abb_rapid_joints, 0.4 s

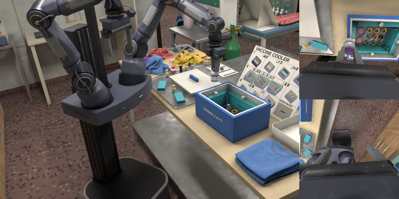R joints -52 -2 -24 85 -19 105 24, 331 -201 504, 0 0 -100, 0 -100 0, 110. L joints 1 28 -5 88 -19 63 62, 499 292 248, 0 -1 -100, 86 -51 0, 24. Torso joints 581. Base. Camera 1124 -1027 883, -56 68 -48, 80 59 -10
T_ROB_R: MoveAbsJ [-51.5,-1.6,-24.0,85.4,-19.1,104.9,24.1], vmax, fine, tool0;
T_ROB_R: g_MoveTo 110.0;
T_ROB_L: MoveAbsJ [1.3,28.1,-5.4,87.8,-18.8,63.5,61.7], vmax, fine, tool0;
T_ROB_L: g_MoveTo 23.8;
Set_torso [581.5];
Set_base [0.0,0.0,0.0];

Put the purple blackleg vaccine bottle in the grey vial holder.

T_ROB_R: MoveAbsJ [-51.6,-1.7,-24.0,85.4,-19.1,104.9,24.1], vmax, fine, tool0;
T_ROB_L: MoveAbsJ [1.1,43.1,-6.0,73.7,-17.5,62.4,65.1], vmax, fine, tool0;
T_ROB_L: g_MoveTo 0.0;
